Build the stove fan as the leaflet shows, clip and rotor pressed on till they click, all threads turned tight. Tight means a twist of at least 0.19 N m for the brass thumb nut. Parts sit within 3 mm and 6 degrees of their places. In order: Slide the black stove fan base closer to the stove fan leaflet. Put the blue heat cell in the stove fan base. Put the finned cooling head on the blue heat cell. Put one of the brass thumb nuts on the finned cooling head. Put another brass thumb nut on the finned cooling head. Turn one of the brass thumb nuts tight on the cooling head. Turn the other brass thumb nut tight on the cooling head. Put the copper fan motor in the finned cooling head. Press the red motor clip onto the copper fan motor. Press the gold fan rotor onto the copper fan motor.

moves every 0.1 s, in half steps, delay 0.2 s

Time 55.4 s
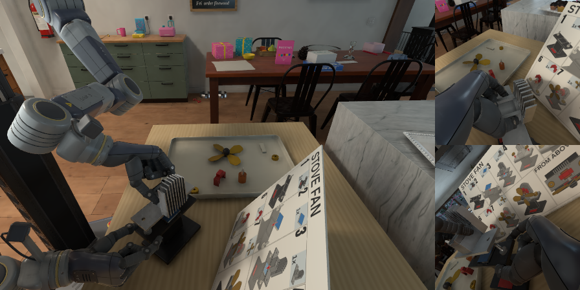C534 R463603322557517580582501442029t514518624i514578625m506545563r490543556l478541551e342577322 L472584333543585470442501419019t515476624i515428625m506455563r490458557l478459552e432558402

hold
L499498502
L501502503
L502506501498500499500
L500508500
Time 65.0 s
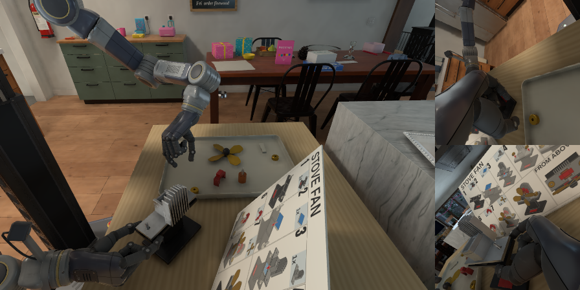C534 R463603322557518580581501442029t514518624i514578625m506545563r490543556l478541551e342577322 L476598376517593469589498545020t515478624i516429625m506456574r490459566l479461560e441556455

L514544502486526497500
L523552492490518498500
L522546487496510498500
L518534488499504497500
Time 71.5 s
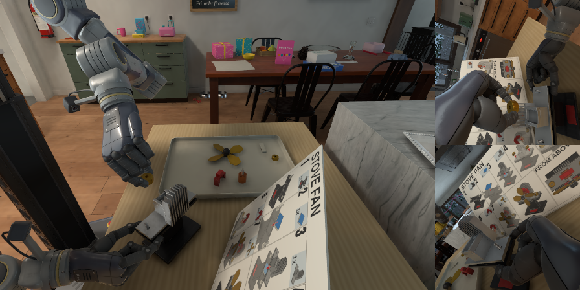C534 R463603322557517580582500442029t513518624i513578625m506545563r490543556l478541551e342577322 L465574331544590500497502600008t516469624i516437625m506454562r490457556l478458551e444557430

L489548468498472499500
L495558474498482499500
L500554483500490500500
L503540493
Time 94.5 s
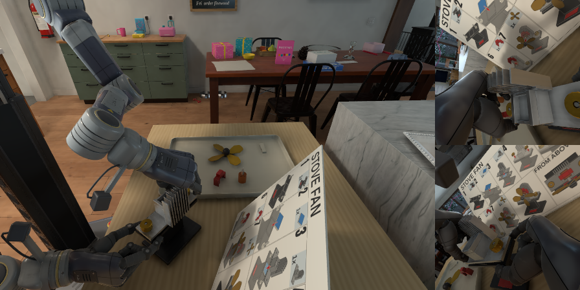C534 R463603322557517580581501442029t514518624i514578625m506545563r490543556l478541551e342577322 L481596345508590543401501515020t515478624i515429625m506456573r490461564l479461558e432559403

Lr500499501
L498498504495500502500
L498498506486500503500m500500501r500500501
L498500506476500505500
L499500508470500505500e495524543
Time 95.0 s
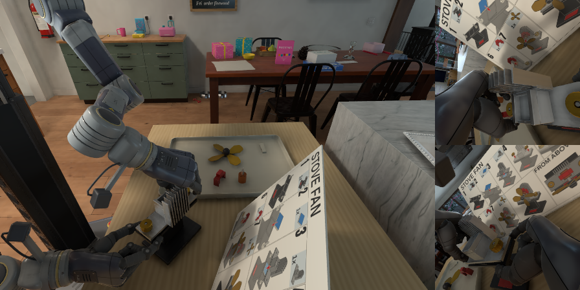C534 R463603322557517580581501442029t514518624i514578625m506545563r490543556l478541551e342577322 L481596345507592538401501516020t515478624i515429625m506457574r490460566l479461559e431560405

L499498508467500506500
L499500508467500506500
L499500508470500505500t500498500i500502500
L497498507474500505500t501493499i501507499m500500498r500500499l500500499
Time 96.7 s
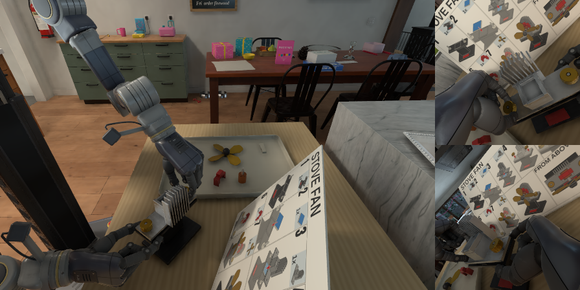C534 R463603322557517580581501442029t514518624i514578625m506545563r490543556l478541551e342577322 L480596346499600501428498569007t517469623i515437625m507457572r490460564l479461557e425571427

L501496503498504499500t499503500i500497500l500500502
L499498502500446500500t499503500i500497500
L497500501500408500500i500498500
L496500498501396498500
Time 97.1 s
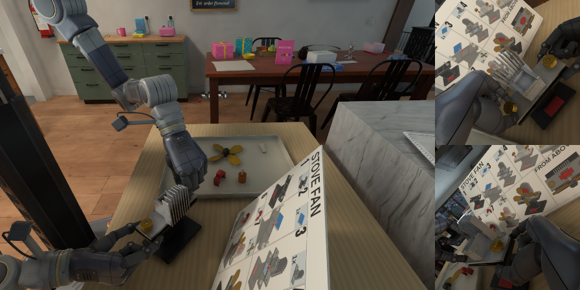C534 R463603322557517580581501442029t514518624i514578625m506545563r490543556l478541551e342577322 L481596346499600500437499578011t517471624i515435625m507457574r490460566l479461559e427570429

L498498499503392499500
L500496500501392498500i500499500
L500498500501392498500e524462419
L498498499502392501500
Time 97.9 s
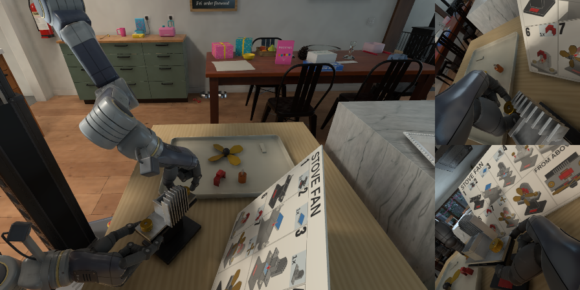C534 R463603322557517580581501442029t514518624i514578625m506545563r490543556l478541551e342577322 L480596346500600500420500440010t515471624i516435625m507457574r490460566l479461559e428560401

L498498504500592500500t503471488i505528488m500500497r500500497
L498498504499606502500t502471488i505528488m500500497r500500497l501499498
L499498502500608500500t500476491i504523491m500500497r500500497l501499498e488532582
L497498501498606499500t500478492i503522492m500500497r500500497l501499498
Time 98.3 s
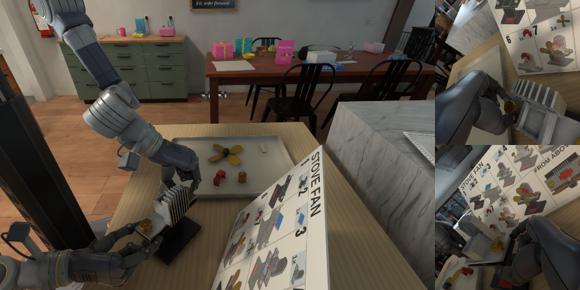C534 R463603322557517580581501442029t514518624i514578625m506545563r490543556l478541551e342577322 L480596346499600501400499495007t517469623i517437624m507456570r490460562l479460556e426567415

L497500501498606499500t499480493i502519493m500500497r500500497l500500498
L498500499500608500500t499484494i502516494m500500497l500500498
L498498499500592500500t500490497i500510497m500500499l500500499
L500498500498552499500t501498500i501502500m500500501r500500501l500500501
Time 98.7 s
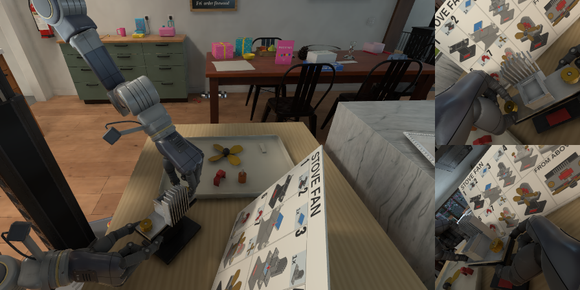C534 R463603322557517580581501442029t514518624i514578625m506545563r490543556l478541551e342577322 L480596346500600501421499562007t516469623i516437625m507456566r491460559l479460553e424571426

L499498502498502499500t501501500i501499500m500500502
L497500501500446500500t500501500i501497500
L497500501502408501500t500501500e488502471
L498498499502396501500
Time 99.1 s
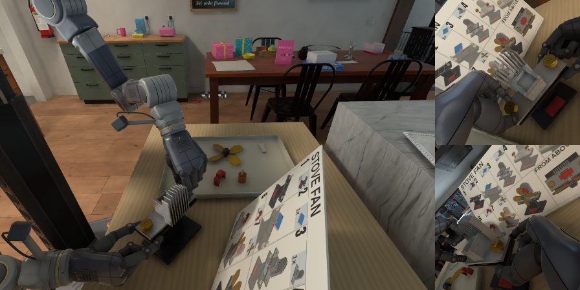C534 R463603322557518580581501442029t514518624i514578625m506545563r490543556l478541551e342577322 L480596346500600500431500572011t516472624i517435625m507456567r491460560l479460554e425571428

L500498500501394498500
L497500501501392498500t500502500m500500502r500500502l501500501
L497498501501392498500t499502500i499499500m500500504l501501502
L498498499501392498500
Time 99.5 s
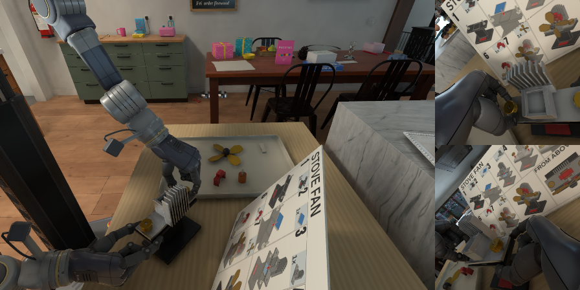C534 R463603322557517580581501442029t514518624i514578625m506545563r490543556l478541551e342577322 L480596346499600500400499500012t516472624i517434625m507456568r491460560l479460554e426568416

L498498499502408501500t499497500i499502500m499500505r499500505l500501505
L496496500502448501500
L497498501500498500500
L498500504500554500500t500493498i500506498r500499500l500499500e502526548
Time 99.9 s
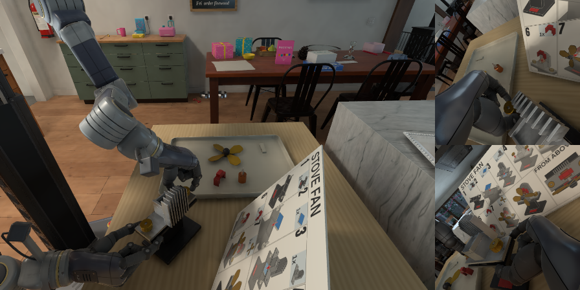C534 R463603322557517580581501442029t514518624i514578625m506545563r490543556l478541551e342577322 L480596346500600500420500440011t515471624i516434625m506457573r490460565l479461559e428560400

L498500504500592500500t502480493i503520493m500500497r500499498l500500498
L498500504499606502500t503468486i505530486r500500497l501500497
L499498502500608500500t503468486i505531486m500500497r500500497l501500497
L497498501498606499500m500500497r500500497
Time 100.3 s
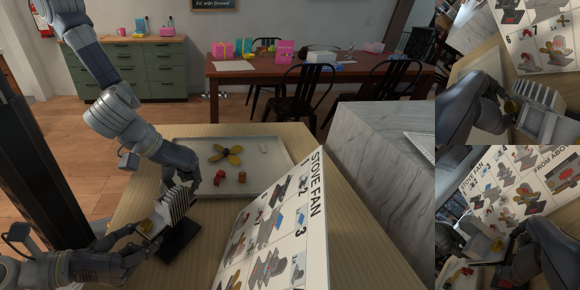C534 R463603322557517580581501442029t514518624i514578625m506545563r490543556l478541551e342577322 L480596346499600501401499484007t516468623i516437624m506457572r490459565l479461558e427565410

L497498501497606501500t503470487i504529487m500500497r500500497l500500498e497512559
L498498499497608501500t503473489i503526489m500500497r500500497l500500498
L500498500498592499500t502483494i501516494m500500499r500500499
L500496500498552499500t501497499i502503499m500500501r500500501l500500501
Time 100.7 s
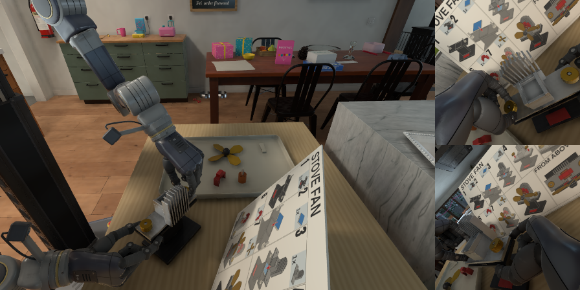C534 R463603322557517580581501442029t514518624i514578625m506545563r490543556l478541551e342577322 L480596346499600501428499570006t515468623i516437624m506456568r490460560l479460555e425570428

L500498500498504499500t500501500i502499500m500500502
L498498499500446500500t499502500i501498500
L496498500502408501500i501498500r500500501
L496498500501394498500
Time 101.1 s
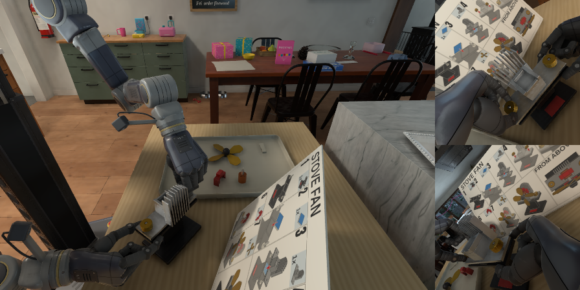C534 R463603322557518580581501442029t514518624i514578625m506545563r490543556l478541551e342577322 L481596346499600501431499573010t515471624i517435625m506457569r490460561l478460556e425570428

L500500500501390498500t501499500
L500498500501390498500i500501500e522472431
L499498502501392498500
L499498502503394499500i500503500
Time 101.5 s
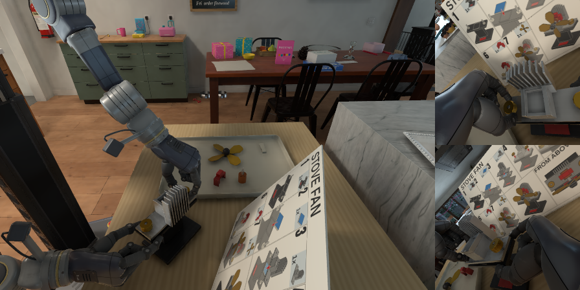C534 R463603322557517580581501442029t514518624i514578625m506545563r490543556l478541551e342577322 L480596346499600500400499500010t515471624i518434625m506456570r490460562l478460556e426568416

L497496501503410499500
L496496500501452498500t500499499
L497498501500486500500
Li500503499
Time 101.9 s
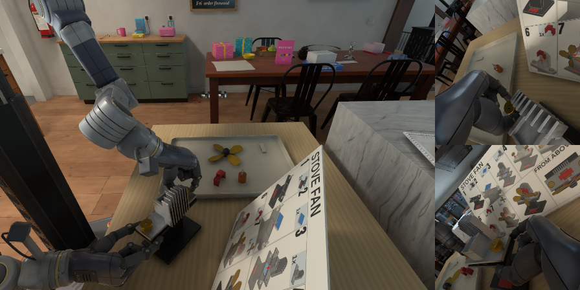C534 R463603322557517580581501442029t514518624i514578625m506545563r490543556l478541551e342577322 L480596346500600500419500442010t515471624i518435625m506456570r490460562l478460556e428560401

hold
L497498501500500500500t501490498i499510497m500500504r500500503l501500503
L496498500500496500500t503472490i502526489m500500501r500499501l501500501
L496500500500510500500t506458478i506540477m500500498r500499498l500499498
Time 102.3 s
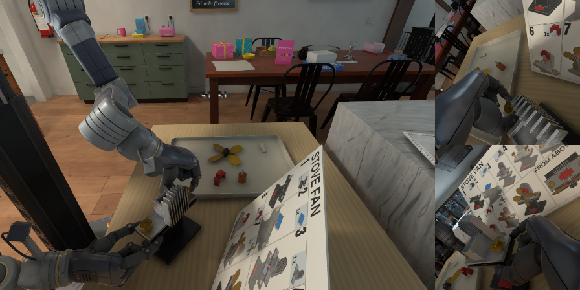C534 R463603322557517580581501442029t514518624i514578625m506545563r490543556l478541551e342577322 L480596346500600500419500441009t515470623i517436624m506457570r490460563l479460557e428560401

L497500501500554500500i504540476r500500497l500500498
L499498502500592500500t510462480i500537478m500500497r500500497l500500498
L500498506500604500500t512465483i503535481m500500497r500500497l501499498
L500500506500606500500t511470487i503530486m500500497l501499498e487532585
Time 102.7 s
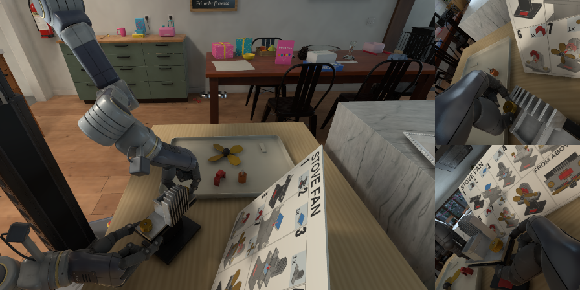C534 R463603322557517580582501442029t514518624i514578625m506545563r490543556l478541551e342577322 L480596345500600500407500464004t510467622i518438624m506457569r490460561l479460555e428563405

L498500504500608500500t508477491i502523491m500500497r500499497l500499498
L497500503498608499500t504484495i501516495m500500497l500500498
L497500501497608501500t501490497i502510497r500499498
L499500502498592499500t499495498i501507498l500500499
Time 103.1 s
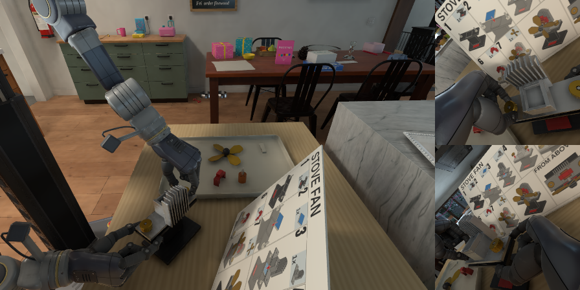C534 R463603322557517580581501442029t514518624i514578625m506545563r490543556l478541551e342577322 L480596346500600501415499552006t518468623i515436625m506456565r490459558l479459553e424571425

L499498502498554499500t500499500i500502500m500500501r500500501l500500501
L499498502498504499500t500501500i500499500m500500502
L497500501500446500500t500502500i500498500
L497500501502408501500t500502500i500497500
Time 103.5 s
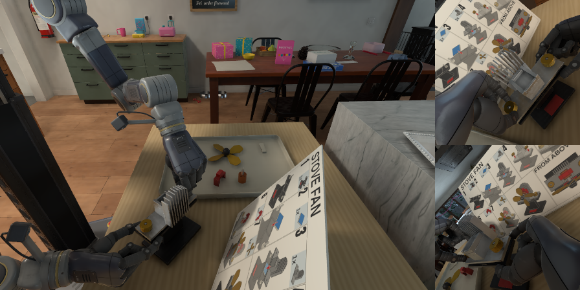C534 R463603322557517580581501442029t514518624i514578625m506545563r490543556l478541551e342577322 L480596346500600500442500582009t517470624i515435625m506457564r490459558l478459553e426570429

L497498501500394500500e500496457
L500498500501392498500
L502498501501392498500i500501499
L500496500501392498500t500503500m500500501r500501501l500500501
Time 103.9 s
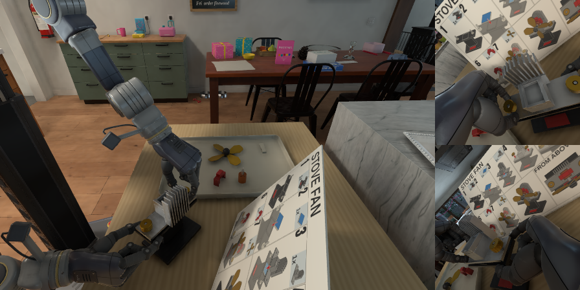C534 R463603322557517580581501442029t514518624i514578625m506545563r490543556l478541551e342577322 L480597346499600500402499520012t517471624i515432625m506456565r490459558l478459553e425569420

L498496499501392498500t499503500i500501500m500500502r500502503l500501504
L497496501503408499500t498498501i500502501m500500509r500501508l501502506
L496498500503448499500m500500508
L497498501500498500500t499499500i500502500
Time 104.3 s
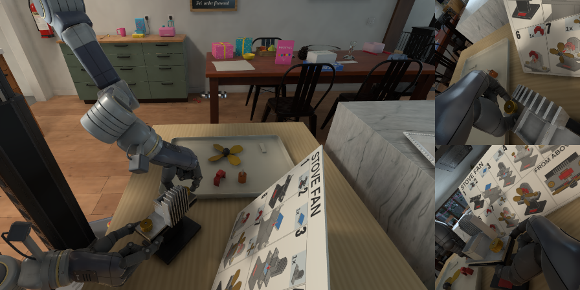C534 R463603322557517580581501442029t514518624i514578625m506545563r490543556l478541551e342577322 L480596346500600500416500445013t516473624i515433625m506457569r491460562l478460557e428561402

L499500502500554500500t501487496i502515496m500499500r499499499l500500499
L499500502500592500500t502477492i504525491m500500497r500500497l500500497e495540580
L497498501499606502500t501482494i503519493l501500497
L497498501499608502500t501484495i503517494m500500497r500500497l501499497
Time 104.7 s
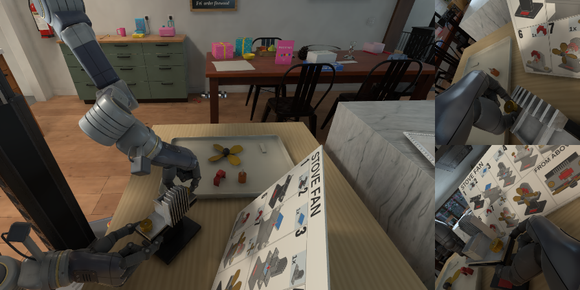C534 R463603322557517580581501442029t514518624i514578625m506545563r490543556l478541551e342577322 L480596346500600501404500474007t515469624i515436625m506456573r490460564l479461558e427565410

L497498501498606499500t501485495i502516495m500500497r500500497
L497498501498606499500t501486496i502515496m500500497l500500498
L497498501498608499500t502487496i502514496m500500497r500500497l500500498
L498498499498592499500t501492498i501509498m500500499r500500499l500500499e523492533
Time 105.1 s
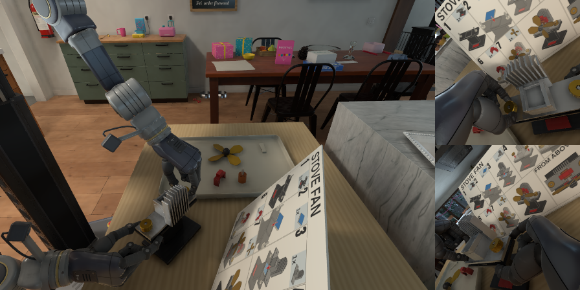C534 R463603322557517580581501442029t514518624i514578625m506545563r490543556l478541551e342577322 L480596346499600501415499553007t515469624i515436625m507456569r490460561l479460555e424571425

L498498499498552499500t500498500i500502500m500500501r500500501l500500501
L497498501500502500500t500501500i500499500m500500502
L496500500502448501500t500502500i500497500
L496500498502408501500i500498499
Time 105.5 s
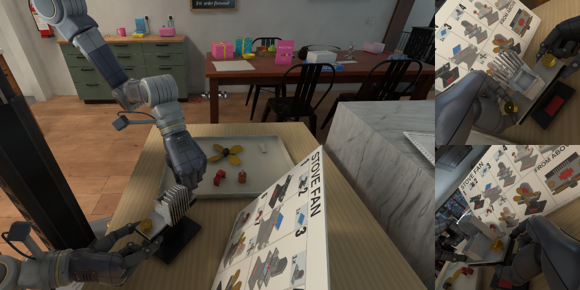C534 R463603322557518580581501442029t514518624i514578625m506545563r490543556l478541551e342577322 L480596346500600500442500581010t515470624i515435626m507457569r491460561l479460555e426570429

L498498499501394498500
L499498502501392498500
L499498502501392498500
L499498502501392498500
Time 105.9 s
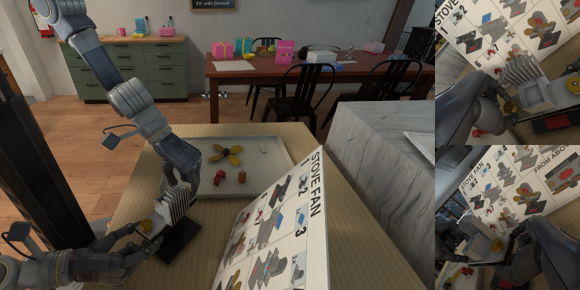C534 R463603322557517580581501442029t514518624i514578625m506545563r490543556l478541551e342577322 L480596346499600500402499520012t515472624i515433625m507456569r491460561l479460555e424570420

L500498500501392498500t500501500m500500502r500500502l500500501e524450410
L498498499503408499500t500499500i500503500m500500505r499500505l500501505
L497496501502446501500
L497498503500496500500i500499500
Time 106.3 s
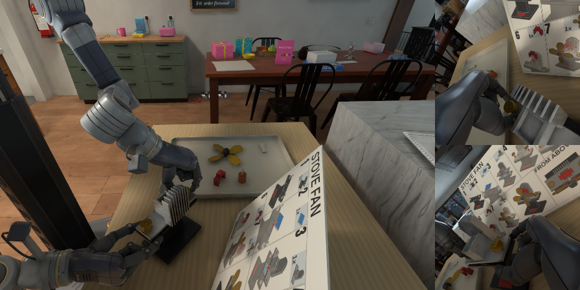C534 R463603322557517580581501442029t514518624i514578625m506545563r490543556l478541551e342577322 L480596346500600500412500452012t515472624i515433625m507457570r491460562l479461556e428563406

L497500503500554500500t501489497i501510497m500500499r500499499l500499499
L498500504500594500500t502478493i503521493m500500497r500500497l501500497
L498498504500606500500t502477492i504523492l501499497
L497498501500606500500t502474490i504525490m500500497r500500497l501499497
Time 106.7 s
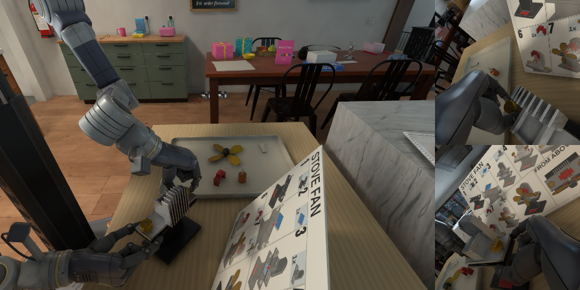C534 R463603322557517580581501442029t514518624i514578625m506545563r490543556l478541551e342577322 L480596346499600501407500464008t515469624i515435625m507456573r490460565l478461559e428562405

L497498501498606499500t503474489i505525490m500500497r500500497e488524571
L497498501497608501500t503473489i505526490m500500497l500500498
L497498501497608501500t503476491i503524491m500500497r500500497l500500498
L499496497498592499500t505486496i493513495m500500499r500500499l500500499
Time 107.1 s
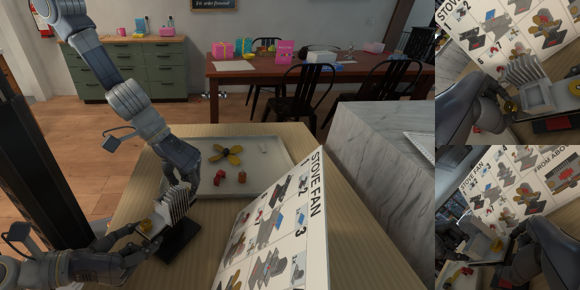C534 R463603322557518580581501442029t514518624i514578625m506545563r490543556l478541551e342577322 L480596346499600501415499553004t511466623i525438625m507456569r490460561l479460555e424571426

L501496498499552497500t507500500i495502499m500500501r500500501l500500501
L501496503500502500500t506501500i501497500m500500502
L497498501500446500500t504500500i501497500
L496500500500408500500
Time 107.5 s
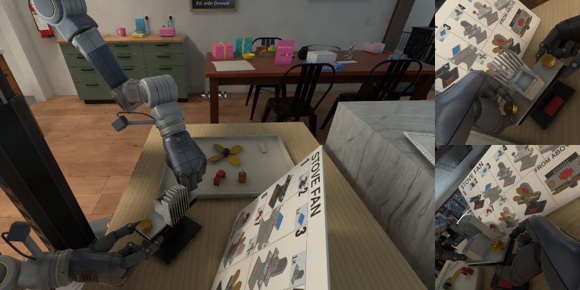C534 R463603322557517580581501442029t514518624i514578625m506545563r490543556l478541551e342577322 L480596346500600500442500581008t512470624i519436625m507456569r490460561l478460555e426570429

L496500500500394500500i500499500
L498500499503392499500e515482441
L500498500503392499500
L499498502501392498500
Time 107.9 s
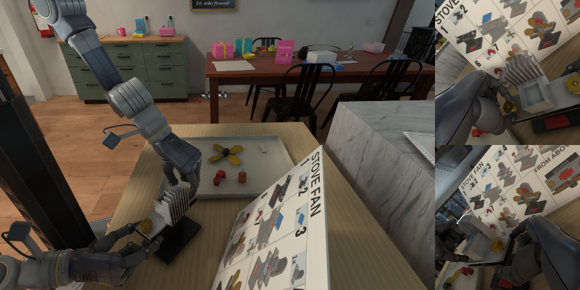C534 R463603322557517580581501442029t514518624i514578625m506545563r490543556l478541551e342577322 L480597346499600500402499520010t514470624i519434625m507456569r490460561l478460555e425570420

L499498502501392498500i500501500
L498496499503410499500
L496496498502452501500t501499499
Li500501500
